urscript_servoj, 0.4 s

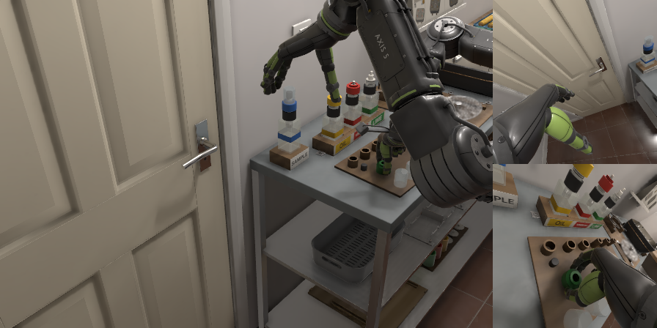R joints 95 17 -117 109 -109 98 -24, 423 -113 28, -1 0 -100, 48 -88 -1, 35, tips 15 23 124, 24 74 125, 6 73 125, -10 40 63, -21 39 57. L joints 131 60 -86 91 92 -97 31, 463 339 442, 0 0 -100, -100 0 0, 96, tips 15 12 123, 21 -106 124, 4 -106 125, -13 -107 122, -28 -104 102. Torso joints 459. Base. Camera 104 1101 831, 45 -71 -54, -85 -52 -4
servoj([1.6537, 0.2924, -2.0423, 1.8974, -1.9079, 1.7060, -0.4237]) # right
rq_move(161) # right
set_thumb([0.015, 0.023, 0.124]) # right
set_index([0.024, 0.074, 0.125]) # right
set_middle([0.006, 0.073, 0.125]) # right
set_ring([-0.010, 0.040, 0.063]) # right
set_little([-0.021, 0.039, 0.057]) # right
servoj([2.2841, 1.0521, -1.5000, 1.5886, 1.6084, -1.6997, 0.5427]) # left
rq_move(0) # left
set_thumb([0.015, 0.012, 0.123]) # left
set_index([0.021, -0.106, 0.124]) # left
set_middle([0.004, -0.106, 0.125]) # left
set_ring([-0.013, -0.107, 0.122]) # left
set_little([-0.028, -0.104, 0.102]) # left
set_torso([0.459])
set_base([0.000, 0.000, 0.0000])

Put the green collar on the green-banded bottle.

servoj([1.7713, 0.4656, -2.0330, 1.9558, -1.8915, 1.6990, -0.5749]) # right
rq_move(202) # right
set_thumb([0.016, 0.036, 0.122]) # right
set_index([0.023, 0.066, 0.124]) # right
set_middle([0.006, 0.066, 0.123]) # right
set_ring([-0.010, 0.040, 0.059]) # right
set_little([-0.021, 0.039, 0.054]) # right
servoj([2.2845, 1.0516, -1.4999, 1.5892, 1.6085, -1.7001, 0.5437]) # left
set_base([0.000, 0.000, -0.0001])
